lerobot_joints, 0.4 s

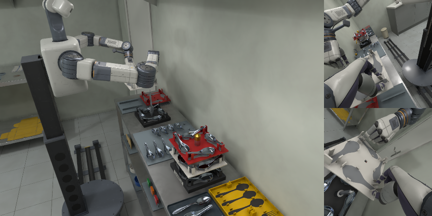R joints 76 22 -80 86 84 -55 -31, 580 43 275, 21 0 -98, 5 100 1, 10, tips 14 29 124, 15 64 124, 7 45 63, -10 42 56, -22 42 51. L joints 88 59 -100 103 124 -65 -56, 441 196 276, -21 1 -98, 4 100 0, 11, tips 15 -27 124, 16 -62 125, 7 -45 63, -10 -42 56, -22 -42 51. Torso joints 852. Base. Camera -3 -1369 847, 36 81 -46, 90 -44 -5
{"right_j1.pos": 75.7, "right_j2.pos": 22.2, "right_j3.pos": -80.5, "right_j4.pos": 85.9, "right_j5.pos": 84.0, "right_j6.pos": -54.7, "right_j7.pos": -31.2, "right_grip.pos": 11, "right_thumb_x.pos": 14.4, "right_thumb_y.pos": 29.1, "right_thumb_z.pos": 124.0, "right_index_x.pos": 15.1, "right_index_y.pos": 64.3, "right_index_z.pos": 124.5, "right_middle_x.pos": 6.9, "right_middle_y.pos": 44.6, "right_middle_z.pos": 62.8, "right_ring_x.pos": -10.4, "right_ring_y.pos": 42.1, "right_ring_z.pos": 56.2, "right_little_x.pos": -21.9, "right_little_y.pos": 41.6, "right_little_z.pos": 51.4, "left_j1.pos": 88.4, "left_j2.pos": 58.5, "left_j3.pos": -99.7, "left_j4.pos": 103.0, "left_j5.pos": 124.5, "left_j6.pos": -65.2, "left_j7.pos": -55.5, "left_grip.pos": 12, "left_thumb_x.pos": 15.5, "left_thumb_y.pos": -27.1, "left_thumb_z.pos": 124.3, "left_index_x.pos": 15.6, "left_index_y.pos": -62.1, "left_index_z.pos": 125.2, "left_middle_x.pos": 6.9, "left_middle_y.pos": -44.8, "left_middle_z.pos": 62.6, "left_ring_x.pos": -9.9, "left_ring_y.pos": -42.2, "left_ring_z.pos": 56.0, "left_little_x.pos": -21.9, "left_little_y.pos": -42.0, "left_little_z.pos": 50.6, "t1.pos": 852.2, "forward.pos": 0.0, "left.pos": 0.0, "turn_left.pos": 0.0}

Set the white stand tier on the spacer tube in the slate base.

{"right_j1.pos": 74.3, "right_j2.pos": 31.7, "right_j3.pos": -76.6, "right_j4.pos": 84.9, "right_j5.pos": 92.6, "right_j6.pos": -58.0, "right_j7.pos": -45.7, "right_grip.pos": 0, "right_thumb_x.pos": 16.1, "right_thumb_y.pos": 45.3, "right_thumb_z.pos": 119.0, "right_index_x.pos": 17.4, "right_index_y.pos": 49.7, "right_index_z.pos": 120.0, "right_middle_x.pos": 6.9, "right_middle_y.pos": 44.1, "right_middle_z.pos": 63.5, "right_ring_x.pos": -10.7, "right_ring_y.pos": 42.3, "right_ring_z.pos": 55.8, "right_little_x.pos": -21.3, "right_little_y.pos": 41.1, "right_little_z.pos": 51.8, "left_j1.pos": 89.1, "left_j2.pos": 45.6, "left_j3.pos": -99.8, "left_j4.pos": 100.3, "left_j5.pos": 122.9, "left_j6.pos": -58.5, "left_j7.pos": -45.3, "left_grip.pos": 0, "left_thumb_x.pos": 16.6, "left_thumb_y.pos": -44.5, "left_thumb_z.pos": 119.1, "left_index_x.pos": 18.2, "left_index_y.pos": -45.7, "left_index_z.pos": 119.4, "left_middle_x.pos": 6.8, "left_middle_y.pos": -44.8, "left_middle_z.pos": 62.5, "left_ring_x.pos": -10.4, "left_ring_y.pos": -41.7, "left_ring_z.pos": 56.7, "left_little_x.pos": -21.2, "left_little_y.pos": -41.2, "left_little_z.pos": 51.2, "t1.pos": 851.9, "forward.pos": 0.0, "left.pos": -0.3, "turn_left.pos": 0.0}
